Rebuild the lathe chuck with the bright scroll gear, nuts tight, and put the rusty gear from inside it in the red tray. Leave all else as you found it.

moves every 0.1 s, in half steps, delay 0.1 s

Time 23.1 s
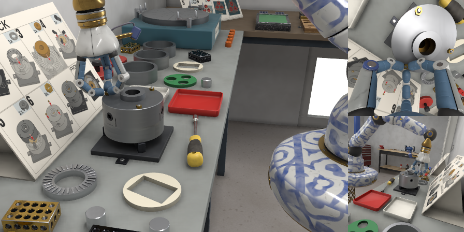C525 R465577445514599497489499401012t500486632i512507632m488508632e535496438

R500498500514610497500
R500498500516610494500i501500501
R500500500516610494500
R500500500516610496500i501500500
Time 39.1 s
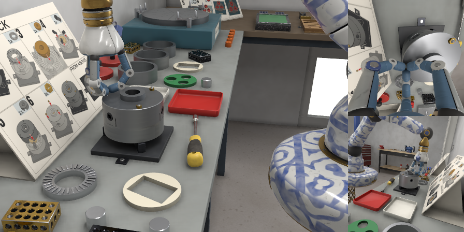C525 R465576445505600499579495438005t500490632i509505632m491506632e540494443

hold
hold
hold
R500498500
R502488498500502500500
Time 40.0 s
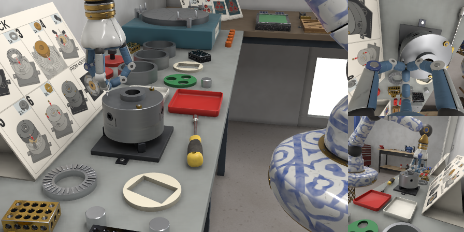C525 R468572443505600498580495440005t500490632i509505632m491505633e543491442

R558484454504596500500t500506496m505496496
R569490445504600500500i492496494m506496496
R574492440504602500500
R576494440502602498500
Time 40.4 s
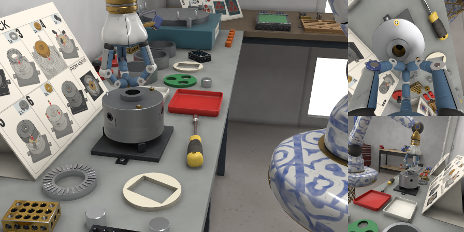C525 R480568433503600499520499402005t500490632i509505632m491505633e555480432

R575500442502602498500
R567510447502602498500
R556524454500602498500
R545540463500602500500
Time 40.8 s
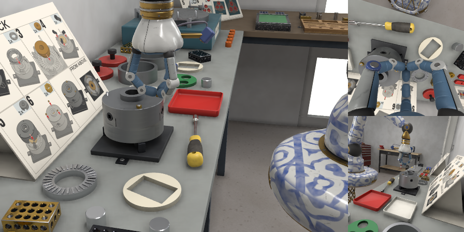C525 R497569420502600500445501417005t500490632i509505632m491505633e569473422

R532556475502602500500
R520572484500602500500
R511586493500602500500
R506592497500600500500
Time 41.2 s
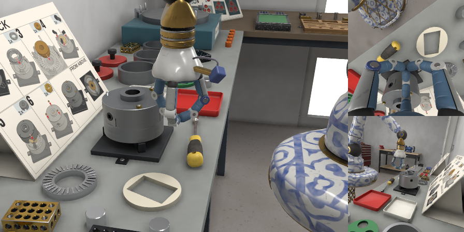C525 R504581414501600500402501480004t500490632i508505632m491506633e569472419

R502586500500592502500
R500576500500578502500
R500552500500546502500
R500530500
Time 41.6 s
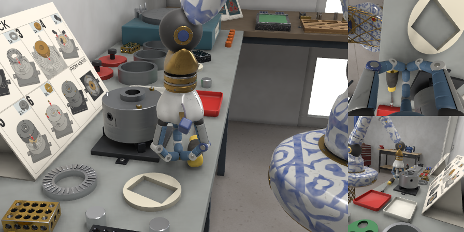C525 R505601414501600500412500548004t500490632i508505632m491506633e557477418

Rt500505497i493496495m505497496
R500502500t500504498i495496496m504497497
hold
hold
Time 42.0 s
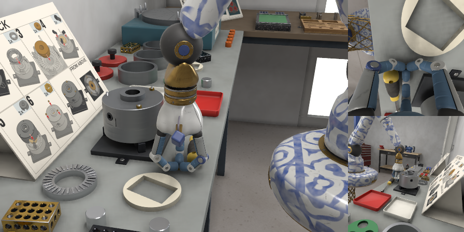C525 R505604414500600500415500553004t500490633i508505632m491506633e554478418

R500500500t500504497
R500502500
hold
R500502500
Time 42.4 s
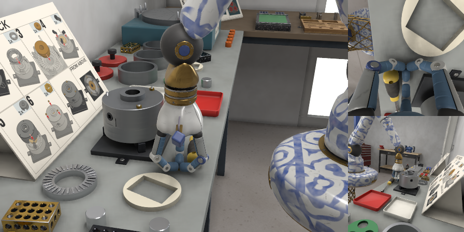C525 R505605414500600500415500553004t500490633i508505632m491505633e554479418

R500504500
hold
R500498500t500505497i493496495m506497497
hold
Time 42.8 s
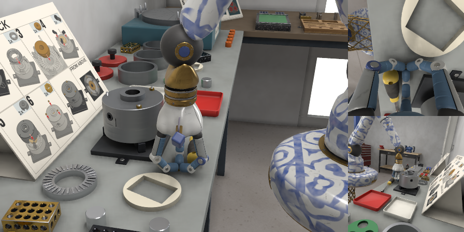C525 R504605414500600500415500553005t500490633i509505632m491505633e554479418

R500500500
hold
hold
hold
Rt500503498i496497497m504498498
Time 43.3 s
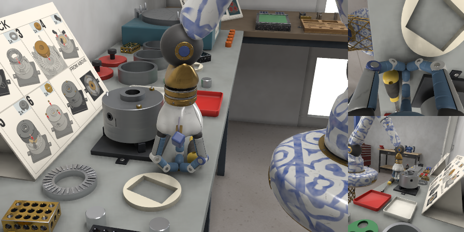C525 R505605414500600500415500553004t500490633i508505633m491506633e554479418

Rt500501500i499499500m501500500
Rt500499500i501500500m499500500
Rt500498500i502501500m498501500
Rt500497500m497502500
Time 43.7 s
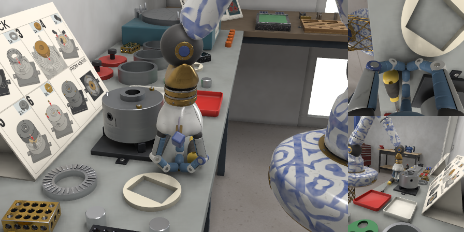C525 R504605414500600500415500553005t500490633i509505633m490506633e554479418

Rt500496500i503502500m497502500
Rt500493500i506504500m495503500
Rt500495500i505503500
hold
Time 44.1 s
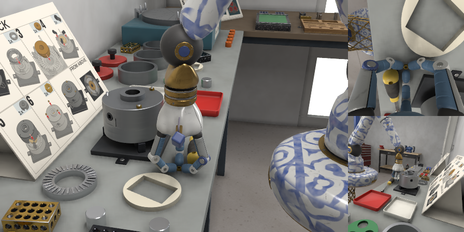C525 R504605414500600500415500553016t500484633i513508633m486508633e554479418

hold
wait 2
R500494500
R500484500500502500500t500501499i499500499m501499499
R498458502500512500500t500501500i499499500
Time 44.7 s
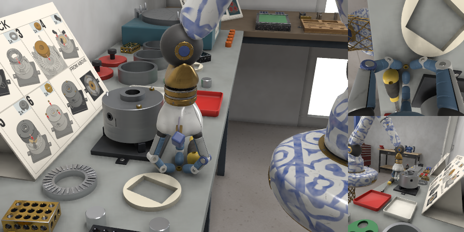C525 R504605414500600500415500553020t500482633i515509633m484509633e554478418

R496434504500524500500t500501500m501499500
R489418509500532500500
R477412514500536498500
R464418524500538498500
